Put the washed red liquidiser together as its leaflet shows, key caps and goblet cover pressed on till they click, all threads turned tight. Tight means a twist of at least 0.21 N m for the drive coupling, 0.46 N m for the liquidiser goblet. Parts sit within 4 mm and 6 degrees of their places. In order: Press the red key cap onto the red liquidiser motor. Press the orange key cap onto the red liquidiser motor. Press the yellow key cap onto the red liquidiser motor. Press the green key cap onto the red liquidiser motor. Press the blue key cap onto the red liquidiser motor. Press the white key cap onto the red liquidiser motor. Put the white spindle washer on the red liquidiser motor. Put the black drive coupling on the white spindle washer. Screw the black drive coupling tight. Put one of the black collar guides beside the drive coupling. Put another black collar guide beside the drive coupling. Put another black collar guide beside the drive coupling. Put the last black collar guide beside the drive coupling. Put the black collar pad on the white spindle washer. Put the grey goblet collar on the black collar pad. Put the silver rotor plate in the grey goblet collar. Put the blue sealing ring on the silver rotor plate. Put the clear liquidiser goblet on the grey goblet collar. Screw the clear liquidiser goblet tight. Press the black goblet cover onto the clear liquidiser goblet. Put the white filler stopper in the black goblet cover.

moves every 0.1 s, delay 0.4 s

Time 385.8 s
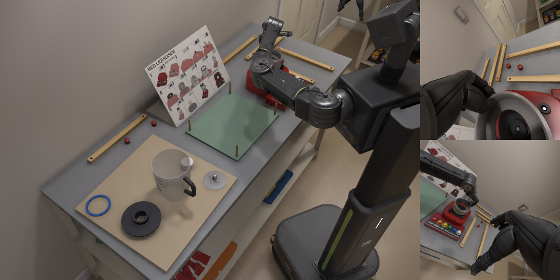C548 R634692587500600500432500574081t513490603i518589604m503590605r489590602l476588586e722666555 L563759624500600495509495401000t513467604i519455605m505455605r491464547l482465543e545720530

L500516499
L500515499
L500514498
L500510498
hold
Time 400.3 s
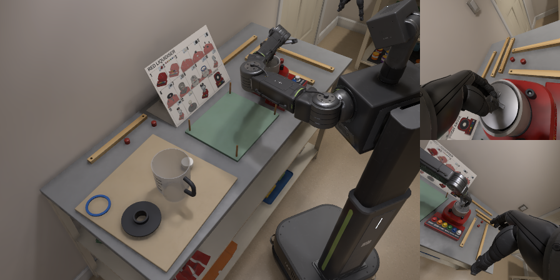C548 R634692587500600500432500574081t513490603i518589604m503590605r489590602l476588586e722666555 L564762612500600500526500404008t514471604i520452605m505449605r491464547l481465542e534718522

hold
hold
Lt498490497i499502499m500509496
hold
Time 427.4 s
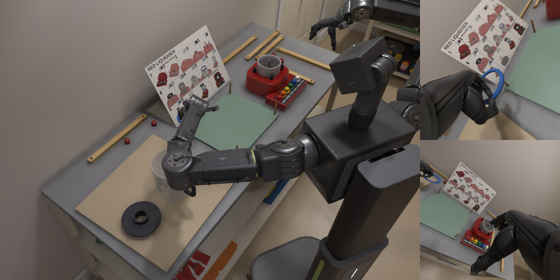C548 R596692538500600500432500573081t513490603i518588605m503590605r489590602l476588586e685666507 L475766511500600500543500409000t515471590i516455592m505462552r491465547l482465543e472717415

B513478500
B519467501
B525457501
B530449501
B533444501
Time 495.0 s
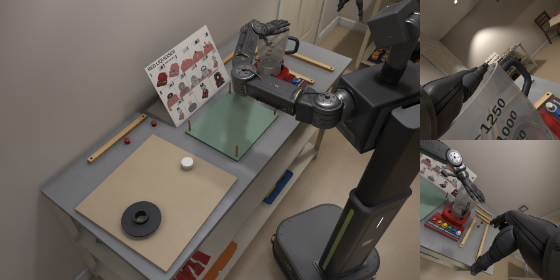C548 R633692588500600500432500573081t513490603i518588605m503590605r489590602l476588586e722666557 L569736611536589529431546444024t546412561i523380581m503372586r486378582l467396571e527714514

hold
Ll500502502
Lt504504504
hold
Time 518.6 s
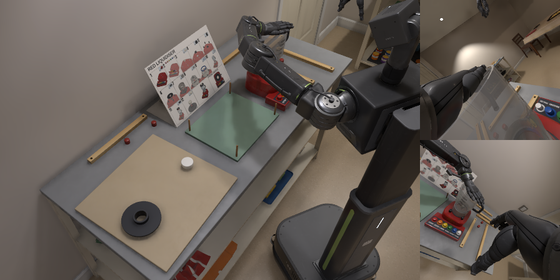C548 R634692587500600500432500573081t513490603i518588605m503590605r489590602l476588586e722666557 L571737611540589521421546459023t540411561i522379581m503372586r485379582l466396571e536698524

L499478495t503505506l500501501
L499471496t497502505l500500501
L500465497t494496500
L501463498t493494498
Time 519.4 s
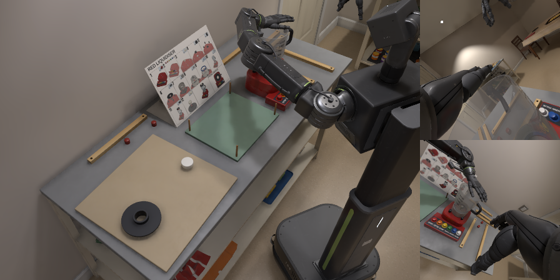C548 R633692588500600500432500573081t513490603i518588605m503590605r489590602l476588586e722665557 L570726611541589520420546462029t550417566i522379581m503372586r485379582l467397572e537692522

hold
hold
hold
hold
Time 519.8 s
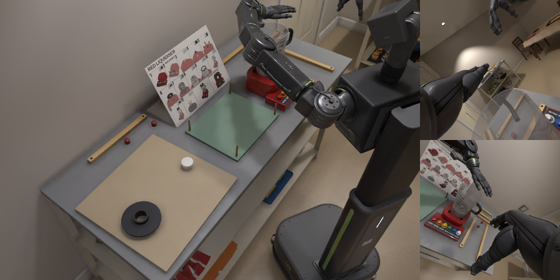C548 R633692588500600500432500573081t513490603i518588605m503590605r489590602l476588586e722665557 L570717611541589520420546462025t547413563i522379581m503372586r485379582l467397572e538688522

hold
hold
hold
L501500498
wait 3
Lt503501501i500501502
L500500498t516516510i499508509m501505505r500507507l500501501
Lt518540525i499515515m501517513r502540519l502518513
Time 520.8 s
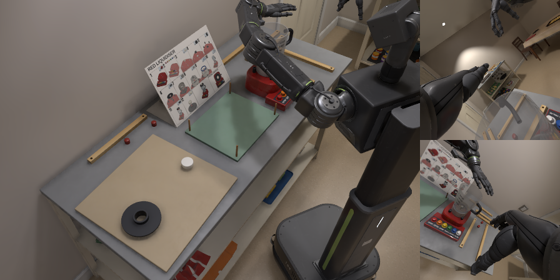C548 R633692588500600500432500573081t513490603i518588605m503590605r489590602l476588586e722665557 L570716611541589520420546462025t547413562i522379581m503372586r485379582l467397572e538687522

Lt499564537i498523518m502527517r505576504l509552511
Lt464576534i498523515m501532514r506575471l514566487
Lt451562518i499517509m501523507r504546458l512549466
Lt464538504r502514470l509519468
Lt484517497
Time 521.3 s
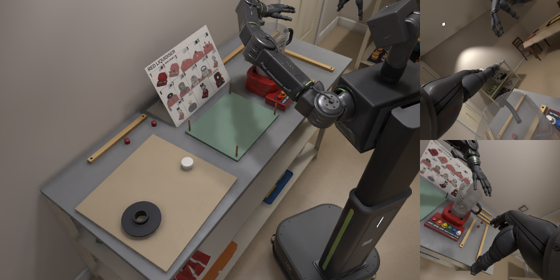C548 R633692588500600500432500573081t513490603i518588605m503590605r489590602l476588586e722665557 L570716611541589520420546462044t564448586i521393595m504388598r488420601l470418586e538688522

Lt492506498r500501495l501500495
L499497497t495495500i500508501m500505500r500500496
L496494494500499501500
L487491488499496501500i500506501m500505500
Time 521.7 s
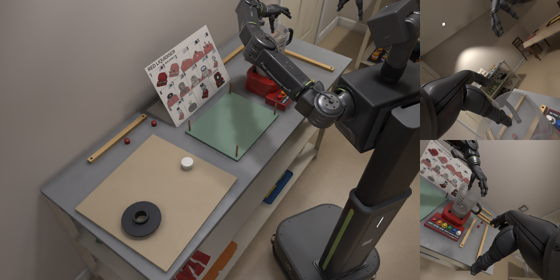C548 R633692588500600500432500573081t513490603i518588605m503590605r489590602l476588586e722665557 L570716611541589520420546462080t518508604i520410604m505410605r492466559l482468552e538688522

L474489479499493502500t499497500m500501500e481485475
L461488469499490502500t499499500m500503500e473481462
L451488462498487503500e469481453
L445487457498485503500e469483447
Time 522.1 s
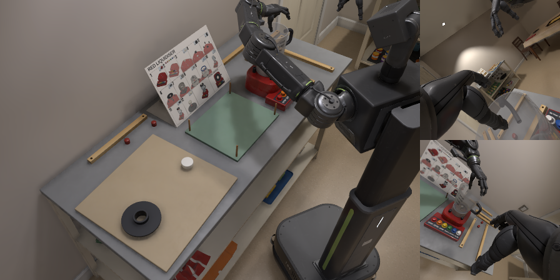C548 R633692588500600500432500573081t513490603i518588605m503590605r489590602l476588586e722666557 L569715611541589520420546461075t513504604i520418605m505415605r492467555l482467550e537687522

L443487456497484503500m500501500e471490446
L442487455497484503500e473496446
L442488455497483503500e476501447
L442489455497483503500e479504448
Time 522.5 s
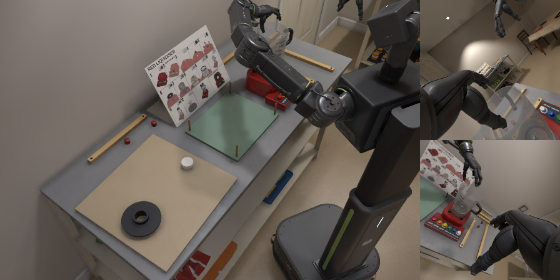C548 R633692588500600500432500573081t513490603i518588605m503590605r489590602l476588586e722665557 L557712602536590524424543452072t512503604i520418605m505418605r492467555l482467550e530681511

L442491455497482503500e481510449
L443493455496481503500e485510451
L442495455496479503500e487515452
L443497455496478502500e490515454
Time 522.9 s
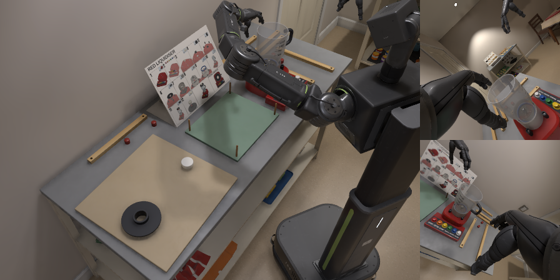C548 R633692588500600500432500573081t513490603i518588605m503590605r489590602l476588586e722666557 L538708588528592527433539437072t512503604i520418605m505418605r492467555l482467550e520679493

L443499455496477502500e492518456
L444500455496476502500e494518459
L445502456496476502500
L446504456496475502500
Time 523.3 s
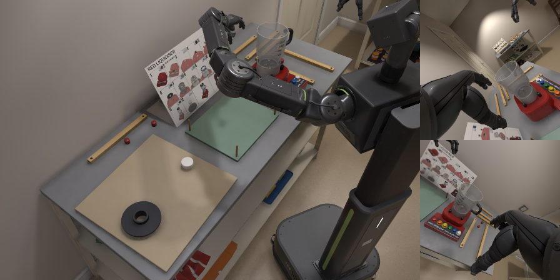C548 R633692588500600500432500573081t513490603i518588605m503590605r489590602l476588586e722665557 L518706574519594529447535423072t512503604i520418605m505418605r492467555l482467550e514682476

L448507456496475501500
L449510455496475501500
L451513453495475501500
L452517451495475501500
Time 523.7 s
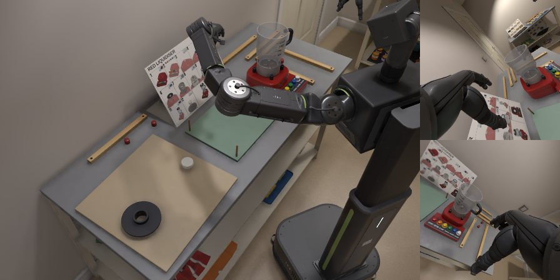C548 R633692588500600500432500573081t513490603i518588605m503590605r489590602l476588586e722665557 L500706560510595529469531410072t512503604i520418605m505418605r492467555l482467550e512688461

L454521449495476501500
L456525448496477500500
L459529447496478500500
L462532447495479500500
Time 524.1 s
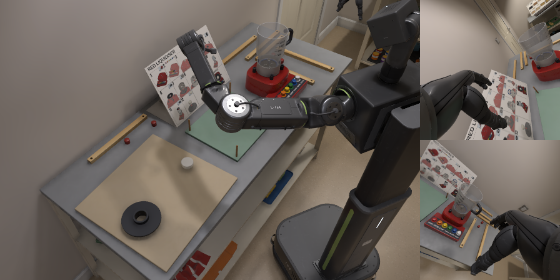C548 R633692588500600500432500573081t513490603i518588605m503590605r489590602l476588586e722665557 L480711544501596526498526404072t512503604i520418605m505418605r492467555l482467550e512697448

L465535446495480500500
L468538446495481499500
L471539446496482499500
L473541445496482499500e512529481
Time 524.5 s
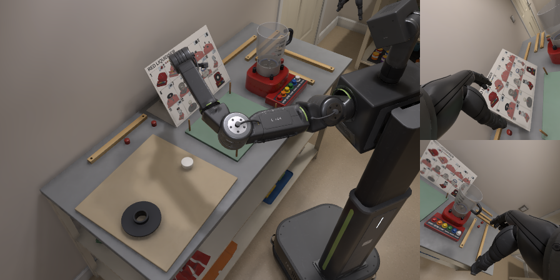C548 R633692588500600500432500573081t513490603i518588605m503590605r489590602l476588586e722665557 L466720527495597522522523405072t512503604i520418605m505418605r492467555l482467550e513708440

L475541444496482499500e513528482
L476541443496482499500e515529483
L478540443496482498500
L479539442496481498500
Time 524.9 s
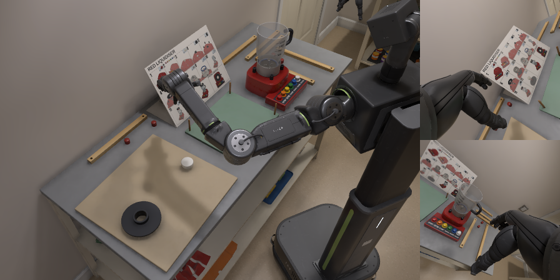C548 R633692588500600500432500573081t513490603i518588605m503590605r489590602l476588586e722665557 L456733510493598517542518411072t512503604i520418605m505418605r492467555l482467550e517718433

L480538440496480498500
L481537439497480498500
L482536438497479498500e515518488
L484535437497479498500e514519491
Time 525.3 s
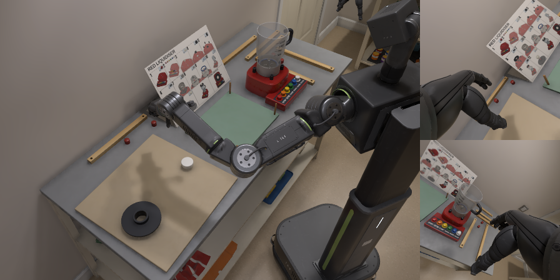C548 R633692588500600500432500573081t513490603i518588605m503590605r489590602l476588586e722665557 L448744495492599512557515419072t512503604i520418605m505418605r492467555l482467550e521725428

L485534436497478498500e513517492
L487533435497478497500e511512492
L488532434497477497500e510509493
L489531434498477497500e508508495
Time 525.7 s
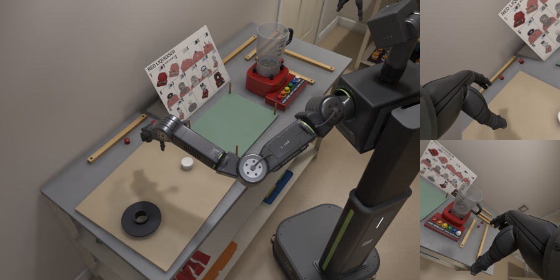C548 R633692588500600500432500573081t513490603i518588605m503590605r489590602l476588586e722666557 L441758473493599507576510436072t512503604i520418605m505418605r492467555l482467550e527732423

L489531434498477497500e505511501
L489531434498477497500e501511506
L489531435498477497500e497508509
L490528440498478497500e494503510
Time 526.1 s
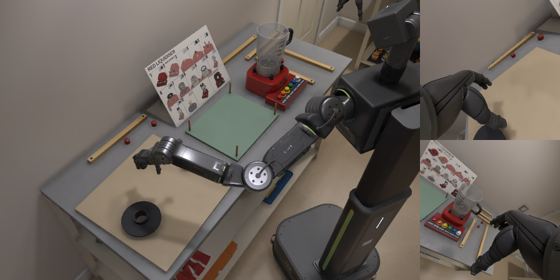C548 R633692588500600500432500573081t513490603i518588605m503590605r489590602l476588586e722666557 L437769452495600503590506456072t512503604i520418605m505418605r492467555l482467550e530736420

L492524449498481498500
L494519462498486499500
L497517477
L499513489
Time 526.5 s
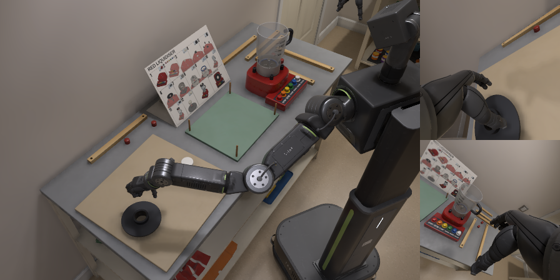C548 R633692588500600500432500573081t513490603i518588605m503590605r489590602l476588586e722666557 L433779431499600502598501480072t512503604i520418605m505418605r492467555l482467550e530739423

hold
hold
hold
hold
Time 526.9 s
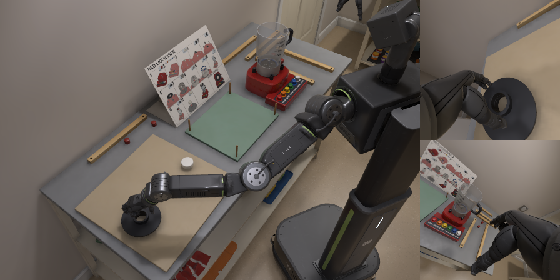C548 R633692588500600500432500573081t513490603i518588605m503590605r489590602l476588586e722666557 L431786422500600501600500492072t512503604i520418605m505418605r492467555l482467550e528738425

hold
hold
L501498501
hold
L502498501
L502498500
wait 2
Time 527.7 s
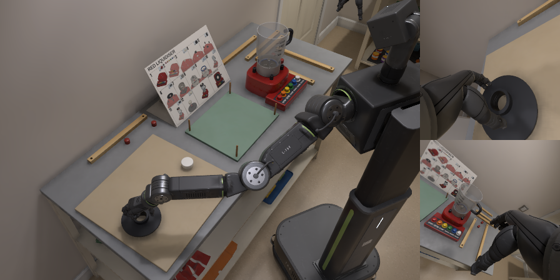C548 R633692588500600500432500573081t513490603i518588605m503590605r489590602l476588586e722666557 L431787422500600500600500492072t512503604i520418605m505418605r492467555l482467550e528738425

hold
L500505499
L498511499
L498516500
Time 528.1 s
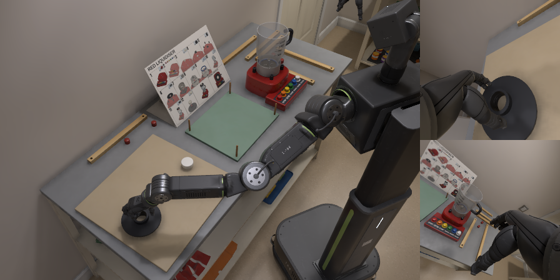C548 R633692588500600500432500573081t513490603i518588605m503590605r489590602l476588586e722666557 L431786422500600500600500492072t512503604i520418605m505418605r492467555l482467550e528738425

L499516500
L501512500
hold
hold
hold
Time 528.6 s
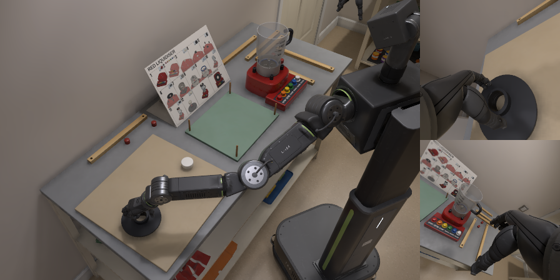C548 R633692588500600500432500573081t513490603i518588605m503590605r489590602l476588586e722666557 L430790422500600500600500492072t512503604i520418605m505418605r492467555l482467550e526739427

hold
Lt500496500i500503500m500503500
Lt500490500i500508500m500509500
Lt500487500i500512500m500512500
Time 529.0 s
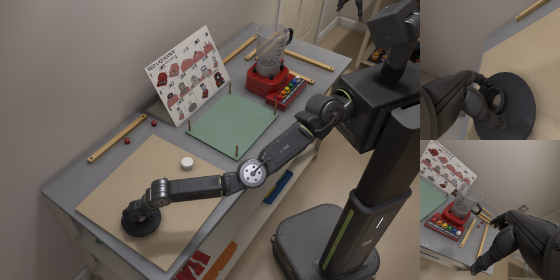C548 R633692588500600500432500573081t513490603i518588605m503590605r489590602l476588586e722666557 L430793422500600500600500492072t512503604i520418605m505418605r492467555l482467550e526739428

Lt500487500i500512500m500512500
Lt500499500i500510500m500510500
Lt501492500i499501500m500501500l500500499
Lt502479498i499506500m500505499r500500498l500500498
Lt503467493i499510499m500509497l501500498
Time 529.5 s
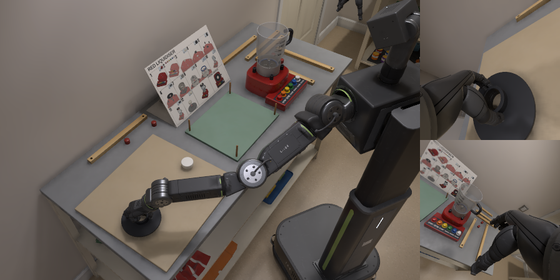C548 R633692588500600500432500573081t513490603i518588605m503590605r489590602l476588586e722666557 L430793422500600500600500492052t512493604i520428605m505428605r492467555l482467550e526739428

L501498499i499513499m500512497r500500497l501500498
L501491499t502470492i498517497m500516496l501500498
L501483500t502471493i498518497m500517496r500500498
L502479505500502500500r500500498l500500498
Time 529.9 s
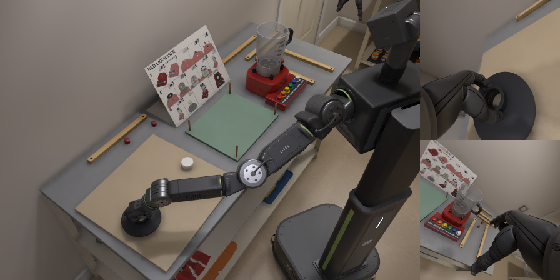C548 R633692588500600500432500573081t513490603i518588605m503590605r489590602l476588586e722666557 L430793422500600500600500492048t513490605i520428606m505429605r492467554l482467549e526739428

L503478512500504500500i499517498r500500498l500500498
L505476526500510500500
L506473540500515500500t501469492m500515497r500500498l500499498
L508469552501520500500e501501499
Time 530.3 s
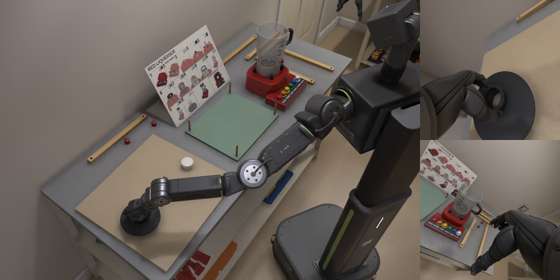C548 R633692588500600500432500573081t513490603i518588605m503590605r489590602l476588586e722666557 L430789422500600500600500492048t513490605i520429605m505430605r492467551l483467546e527738426

L509466560501522500500e498500503
L509465564501524500500r500499499l500499499
L510465565500525500500
L510465565500525500500
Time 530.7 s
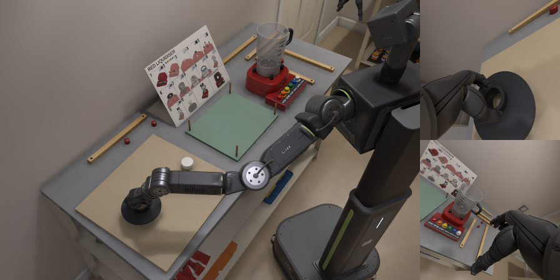C548 R633692588500600500432500573081t513490603i518588605m503590605r489590602l476588586e722666557 L431783430500600500598500481048t512490605i521429605m505430605r492467549l482467544e528738424

L512465565501525500500e486480507
L513464565501525500500t504469492r499499499l500499499e485477508
L516464565501524499500e486472507
L519464564501523499500e485472509
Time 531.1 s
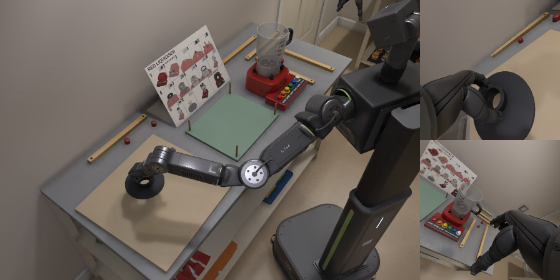C548 R633692588500600500432500573081t513490603i518588605m503590605r489590602l476588586e722666557 L434772451499600499590500457048t512490604i521429605m505430605r492466548l482466543e527737425

L522465563501523500500e486469508
L526465562501522500500r500499500
L529465560501522500500
L532465559501521499500
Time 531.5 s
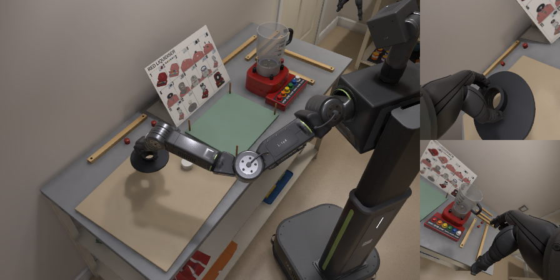C548 R633692588500600500432500573081t513490603i518588605m503590605r489590602l476588586e722666557 L439760474500600500573500432048t513490605i521429605m505430605r491465547l482465543e522728428

L535465558500520499500
L538466556500518500500
L541466555500517500500
L543467553501517500500
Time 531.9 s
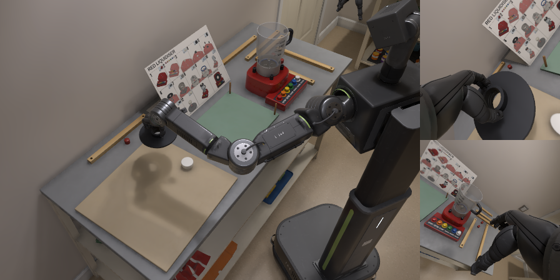C548 R633692588500600500432500573081t513490603i518588605m503590605r489590602l476588586e722666557 L446751491499600500557500418048t513490605i521429605m505430605r491464547l482465542e519722430

L544467552501517500500
L545468552501517500500
L546469552501517499500
L547470552501517499500
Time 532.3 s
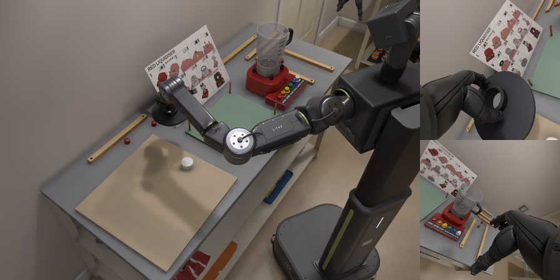C548 R633692588500600500432500573081t513490603i518588605m503590605r489590602l476588586e722666557 L459739511499600499538500407048t513490605i521429605m505430605r491464547l482465542e515713436

L547471552501517499500
L548472552500517500500
L548473552500518500500e496467536
L549474552501518500500e498466538
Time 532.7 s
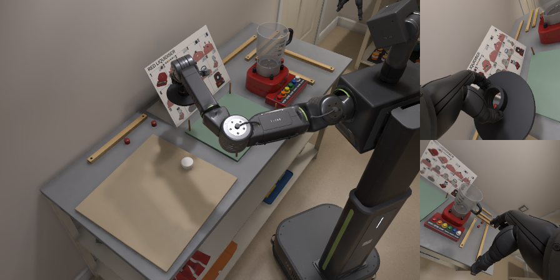C548 R633692588500600500432500573081t513490603i518588605m503590605r489590602l476588586e722665557 L471731526499600500522500402048t513490605i521429605m505430605r491464547l482465542e513707441

L549475552501518500500
L550477552501518500500
L551478552501518500500
L552481551501517500500
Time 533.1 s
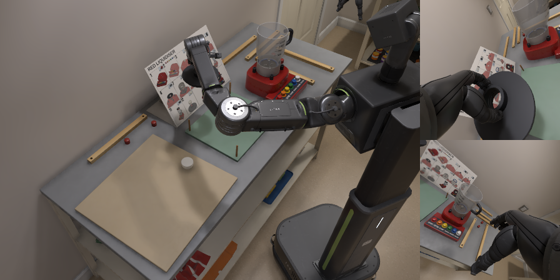C548 R633692588500600500432500573081t513490603i518588605m503590605r489590602l476588586e722665557 L486723542500600499503499400048t513490605i521429605m505430605r491464547l482465542e511698451

L553482551501517499500e510475549
L554484550501517500500e514474551
L555486550501517500500
L556488549501517500500
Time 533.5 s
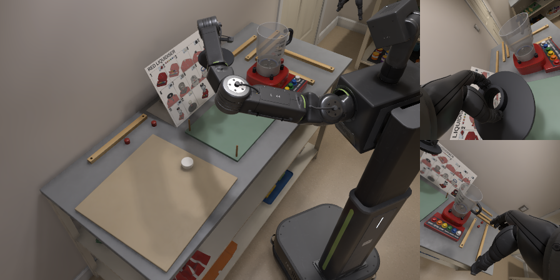C548 R633692588500600500432500573081t513490603i518588605m503590605r489590602l476588586e722665557 L502716559499600500483499401048t513490605i521429605m505430605r491464547l482465542e511688464

L557490549501516500500
L558493548501516500500
L559495547501515500500
L559496546501515500500
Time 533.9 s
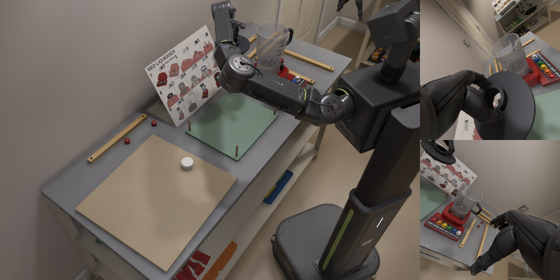C548 R633692588500600500432500573081t513490603i518588605m503590605r489590602l476588586e722665557 L521711577499600500463499407048t513490605i521429605m505430605r491464547l482465542e517679483

L559497545501515500500
L559498544501515499500
L557500543501514500500
L550501537501512500500
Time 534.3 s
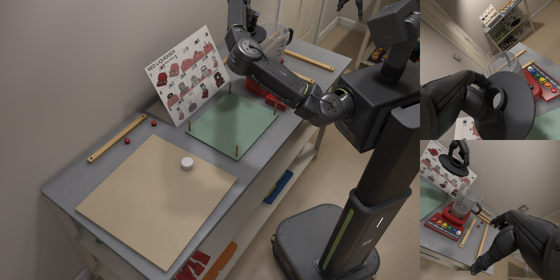C548 R633692588500600500432500573081t513490603i518588605m503590605r489590602l476588586e722665557 L537710590499600500449499414048t513490605i521429605m505430605r491464547l482465542e522677496

L541502529501510500500
L527505518
L514509509501504500500
L505508502
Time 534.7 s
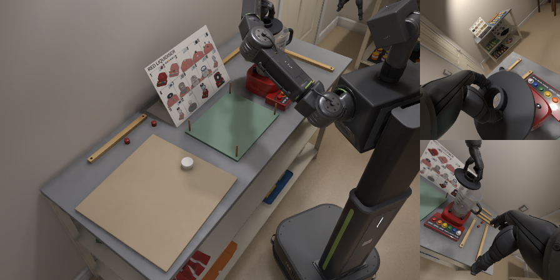C548 R633692588500600500432500573081t513490603i518588605m503590605r489590602l476588586e722665557 L555709605500600499436499423048t513490605i521429605m505430605r491464547l482465542e534677513

hold
hold
hold
hold
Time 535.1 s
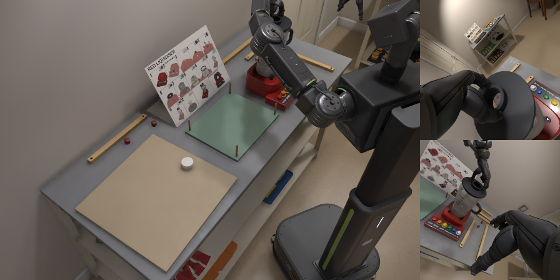C548 R634693588500600500432500573081t513490603i518588605m503590605r489590602l476588586e722665557 L564711611500600500430500429048t513490605i521429605m505430605r491464547l482465542e543680523

hold
hold
L499500497
hold
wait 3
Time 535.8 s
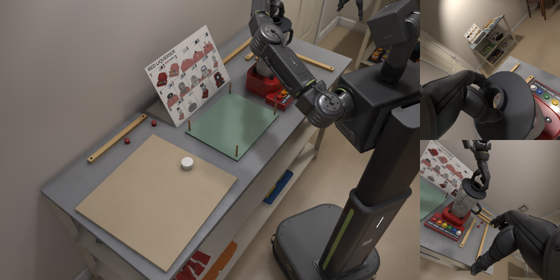C548 R633692588500600500432500573081t513490603i518588605m503590605r489590602l476588586e722665557 L564712611500600500430500429048t513490605i521429605m505430605r491464547l482465542e543680523

L498504497
L495509497
L495513497
L496514497
L499514498
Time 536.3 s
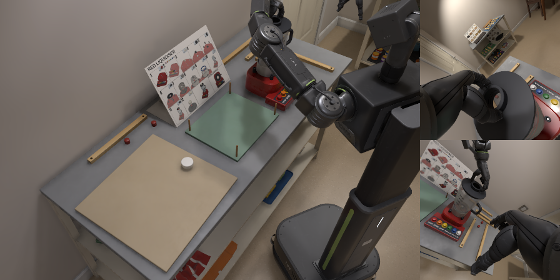C548 R633692588500600500432500573081t513490603i518588605m503590605r489590602l476588586e722665557 L564713611500600500430500429048t513490605i521429605m505430605r491464547l482465542e542681523

L500515498
L501514498
L500513498
L500513498
